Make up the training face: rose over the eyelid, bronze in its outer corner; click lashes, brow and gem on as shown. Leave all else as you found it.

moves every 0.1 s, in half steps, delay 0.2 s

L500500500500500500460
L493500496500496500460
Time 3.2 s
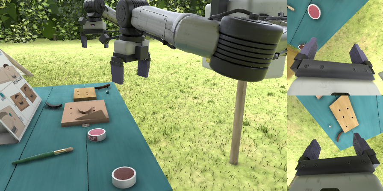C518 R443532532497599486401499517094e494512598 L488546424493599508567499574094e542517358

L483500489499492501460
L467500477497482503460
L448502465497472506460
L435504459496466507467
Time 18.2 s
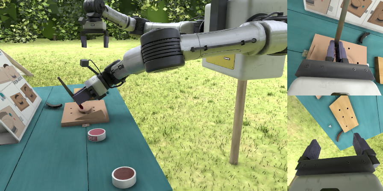C518 R443532533497599486401499517094e494512599 L436572457418550472467499594009e510523402

L519504488
L515504492
hold
L506504500
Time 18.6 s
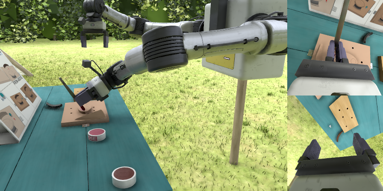C518 R443532533497599486401499517094e494512599 L438572454418550472467499594009e511522399

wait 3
L503506503
L502506510
L496506519
L494506527
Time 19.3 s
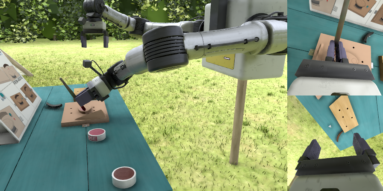C518 R443532532497599486401499517094e494512599 L439572454418550471467500594009e511522398

L491504533
L490506537
L491504536
L493504531
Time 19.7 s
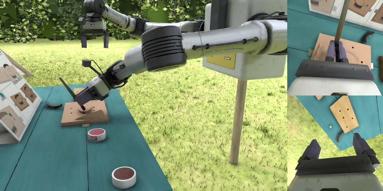C518 R443532532497599486401499516094e494512598 L438572456419550470466502594009e510522402

L493504531
L491504533
L491504533
L490504534
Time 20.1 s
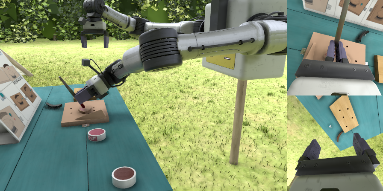C518 R443532532497599486401499517094e494512599 L436572461419550470467502594009e509523406

L491504533
L493504531e493500529
L493504529
L496504516
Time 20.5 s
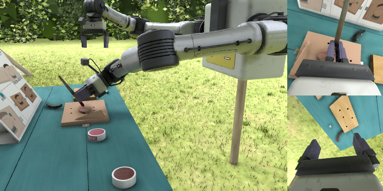C518 R443532532497599486401499517094e494512599 L434573466419550470467502594009e507524411

L504502498
L508502486
L509504478
L509504476
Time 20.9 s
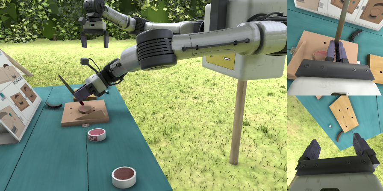C518 R443532533497599487401499517094e494512599 L433573469418550471467500594009e507524413

L508504474
L509502473
L510504471
L509502473
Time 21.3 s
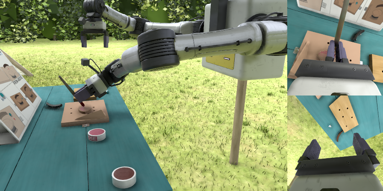C518 R443532533497599486401499517094e494512599 L435573465418550472467499595009e508524408

L509502473
L509502473
L509502476
L508502474
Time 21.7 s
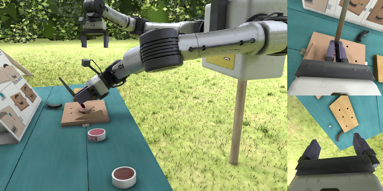C518 R443532533497599486401499517094e494512599 L437573460418550472467500594009e509523404

L509502476
L508502483
L507502493
L509502505e497496506
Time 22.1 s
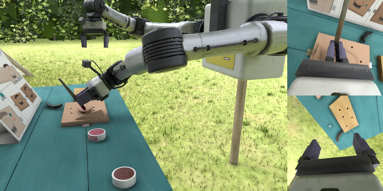C518 R443532533497599486401499517094e494512599 L438573455418550472467500594009e511523399

L512502517e495492512
L509502522e494498516
L502502524
L498502523
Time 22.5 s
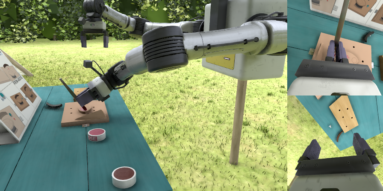C518 R443532532497599486401499516094e494512598 L439573455418550471467500594009e511522399

L494502524
L494502527
L491502530
L491502530
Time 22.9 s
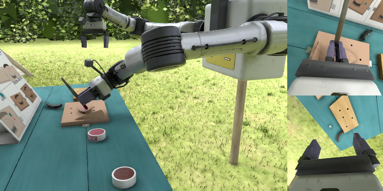C518 R443532532497599486401499516094e494512598 L439573458419550470467501594009e510522402

L491502533
L490502532
L491502530
L490502529
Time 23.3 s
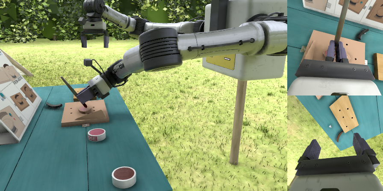C518 R443532532497599486401499517094e494512598 L438573462419550471467501594009e509523406

L490502529
L491502527
L492502526
L495502520
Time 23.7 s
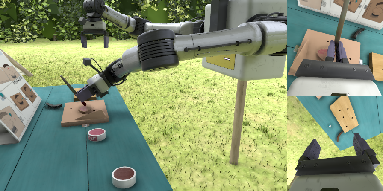C518 R443532532497599486401499517094e494512598 L436573467419550471467501594009e507524411

hold
hold
hold
L500504494
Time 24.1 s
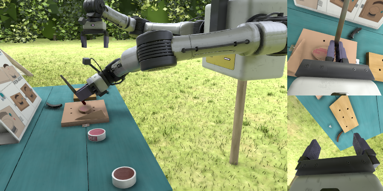C518 R443532532497599486401499517094e494512598 L435573470419550471467501594009e507525414

L501506484
L505506474e504496481
L507506469e504492481
L510506463
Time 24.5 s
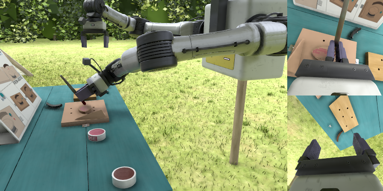C518 R443532533497599487401499517094e494512599 L435573470418550472467499595009e507525413

L510506466
L510506468
L509506470
L510506468
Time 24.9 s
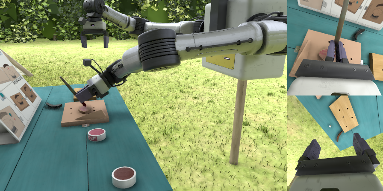C518 R443532533497599486401499516094e494512599 L436573465418550473468498595009e508523408

L510506466
L510506466
L510506468
L509506473
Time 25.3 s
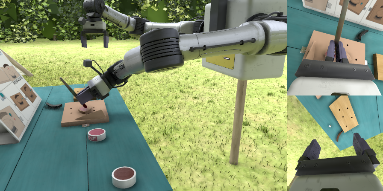C518 R443532533497599486401499517094e494512599 L438573460418550473468498595009e510523403

L508506477
L504506481
L504506487
L506506497
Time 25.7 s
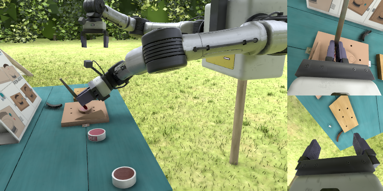C518 R443532533497599487401499517094e494512599 L439573456418550473467498595009e511523400

L510506507
L510506512
L512506517
L508506521
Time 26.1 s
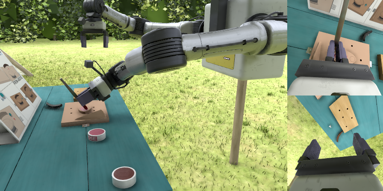C518 R443532532497599486401499516094e494512598 L439573456418549471467500594009e511523400

L504506525
L500506530
L494506533e492498523
L493506534
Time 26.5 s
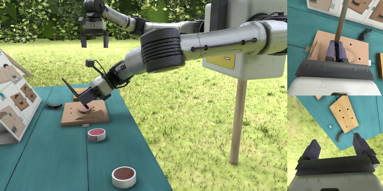C518 R443532532497599486401499516094e494512598 L440573459418550470467502594009e510523402

L493506534
L493506534
L491504533
L491504533
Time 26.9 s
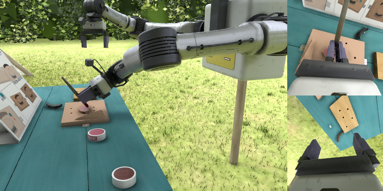C518 R443532532497599486401499516094e494512598 L438573464419550470467502594009e508523407

L491504530
L494504524
L495504514
L500504503
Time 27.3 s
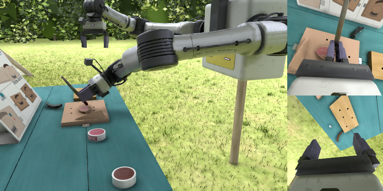C518 R443532532497599486401499517094e494512598 L437573469419550471467501594009e507524412

L505502491
L508504483
L510504474
L510504468
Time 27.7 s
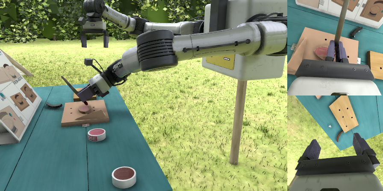C518 R443532533497599487401499517094e494512599 L437573469418550472467500595009e507524412

L510504468
L509504470
L509504470
L509504470
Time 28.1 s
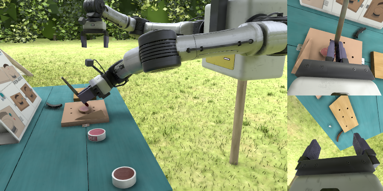C518 R443532533497599486401499517094e494512599 L439573464418550472467499595009e508524407

L509504470
L508504474
L505504480e505494486
L502504486e501494496
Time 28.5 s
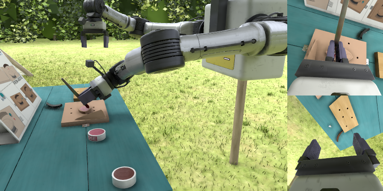C518 R443532533497599486401499517094e494512598 L440573460418550472467499594009e510524402

Le501494496
hold
hold
hold
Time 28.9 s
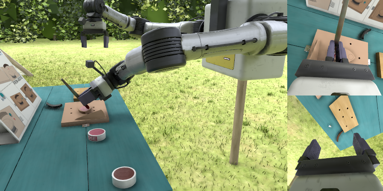C518 R443532533497599487401499517094e494512599 L440573458418550472467499595009e510523401

hold
L501504499
L503504506
L503506511
L503506517
L502506521
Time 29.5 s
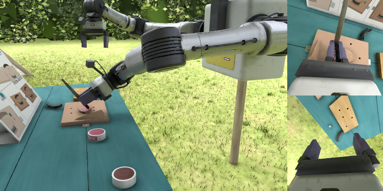C518 R443532532497599486401499516094e494512598 L440573458418550471467500594009e510523401

L501506525
L498506528
L497506530
L494506533
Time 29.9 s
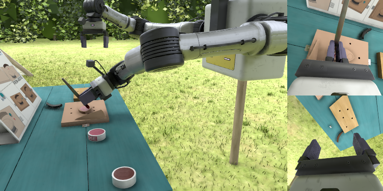C518 R443532532497599486401499516094e494512598 L440573460418550470467502594009e509523404

L493506534
L494506533
L494504530
L495504523
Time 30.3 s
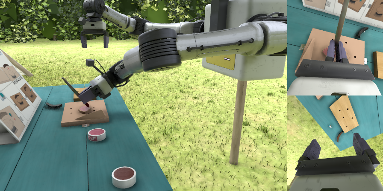C518 R443532532497599486401499516094e494512598 L439573463419550470467502594009e508524408

L496504516
L502504504
L505504491
L508504483
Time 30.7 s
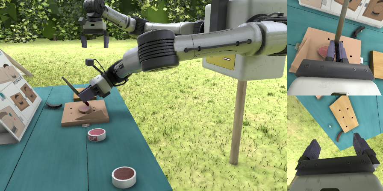C518 R443532532497599486401499517094e494512598 L438573467419550471467501594009e507524410

L510504477
L510506474
L508506474
L508504474e505492483
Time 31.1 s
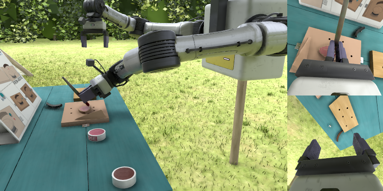C518 R443532533497599487401499517094e494512599 L439573466418550472467499595009e508524407

L508504474e505488483
L506504479
L504504484
hold
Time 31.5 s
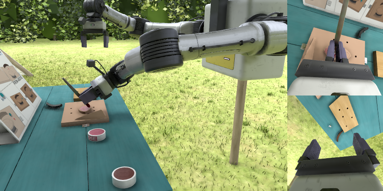C518 R443532533497599486401499517094e494512599 L440573462418550472467499595009e509523404

L503504491
hold
hold
L501492493
L501478490
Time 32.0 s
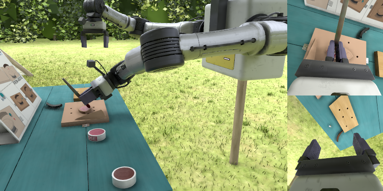C518 R443532533497599487401499517094e494512598 L441573461418550472467499594009e510523403

L503460479500496500500
L510452463501492499500
L520462434501484499500
L531478411503478497500e526480440
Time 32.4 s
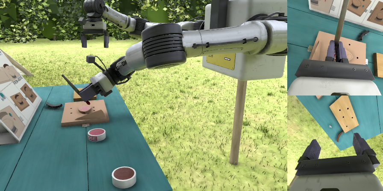C518 R443532532497599486401499516094e494512598 L441568457419551470465500594009e510520401

L533492411501480496500
L526496428501484496500
L513498460501490499500
hold
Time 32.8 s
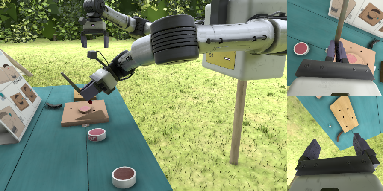C518 R443532532497599486401499516094e494512598 L447564440425553461453500589009e515516389

hold
hold
L492502512499502501500
L484504526497506503500
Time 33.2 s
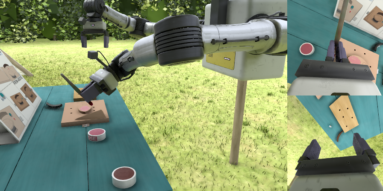C518 R443532533497599486401499517094e494512598 L448563437426553459451499587009e517516386

L472510548496514507500
L461514565496518510500e475512550
L459520571496520510500e475510553
L461524565495518509500
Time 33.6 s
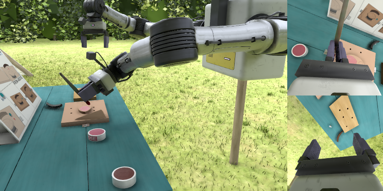C518 R443532532497599486401499517094e494512598 L444565444422550463457500590009e515517390

L475530545496514507500
L488530525
L496528507e496512513
L497518503e496496510
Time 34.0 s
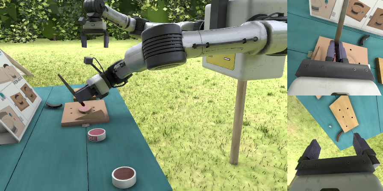C518 R443532533497599487401499517094e494512598 L437570456415544470467500594009e510521400

L496508510499502501500e494488516
L495506517e491490524
L492504526
L491506530
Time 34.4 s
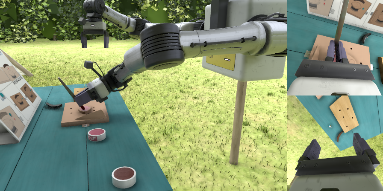C518 R443532532497599486401499516094e494513598 L437573457415543470467501594009e509521403

L494506530
L497506527
L502506513
L506506497
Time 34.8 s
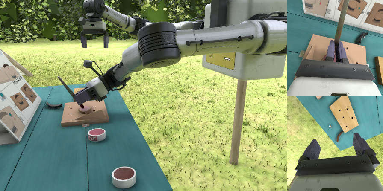C518 R443532532497599486401499517094e494512598 L435573460415543470467501594009e508520408

L509506484
L512506475
L513506471
L512506470
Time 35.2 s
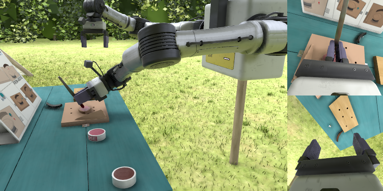C518 R443532533497599487401499517094e494512599 L436573461414543471468499595009e508521407

L509506478
hold
hold
hold
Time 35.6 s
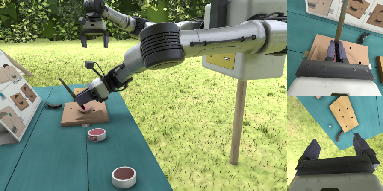C518 R443532533497599486401499517094e494512599 L437573457414543472468499595009e510520403

L501492493
L501478490500498497500e500476497
L505462480501496499500
L511454464501492499500
L523464437501484496500
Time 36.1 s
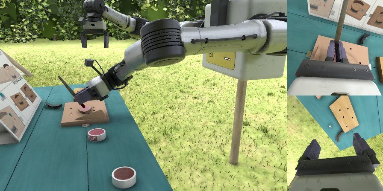C518 R443532532497599486401500516094e494512598 L438570456415544471467500594009e510518402

L535480412503478494500
L543490398505476494500e536486429
L544492394505474494500e538484432
L543494392504472496500e543490430
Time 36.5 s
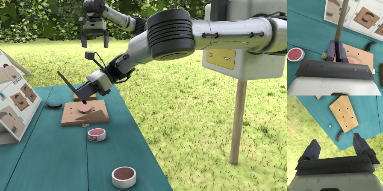C518 R443532533497599486401499517094e494512598 L443564441421547461456499590009e514513392

L543498392504472496500e544496435
L545498392504472496500e547490437
L545502392503474494500
L545500392501474496500
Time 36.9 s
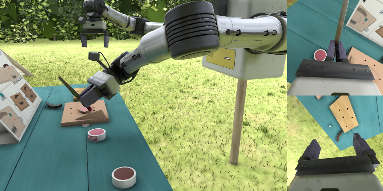C518 R443532533497599486401499517094e494512599 L452562418431551449439498579009e522511378

L544502394503472497500
L544504394503472497500e556500448
L546506395501472496500e553496454
L547506394500472497500e556500457
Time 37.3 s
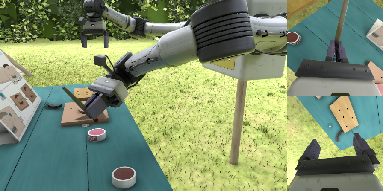C518 R443532532497599486401499517094e494512598 L462563395444554437425498566009e534511365

L546508395499472499500e555504458
L543510398499474499500e552508464
L540508406500476500500e551502468
L530512430500482500500
